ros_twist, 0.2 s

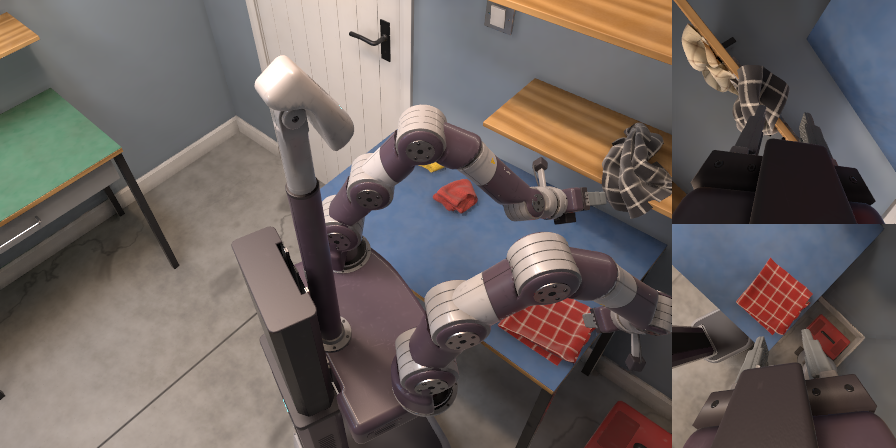R 462 -233 1001, 20 43 -88, 96 -29 8, 50. L 581 -17 1092, 89 3 -46, -37 65 -66, 50. Base. Camera -210 -591 2066, 21 62 -76, 90 -42 -9

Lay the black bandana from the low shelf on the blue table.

right_twist: {linear: {x: 0.000, y: 0.000, z: 0.000}, angular: {x: 0.00, y: 0.00, z: 0.00}}
right_gripper: {position: 0.050}
left_twist: {linear: {x: 0.024, y: -0.118, z: -0.004}, angular: {x: 0.41, y: -0.10, z: -0.47}}
left_gripper: {position: 0.050}
cmd_vel: {linear: {x: 0.000, y: 0.000}, angular: {z: 0.00}}
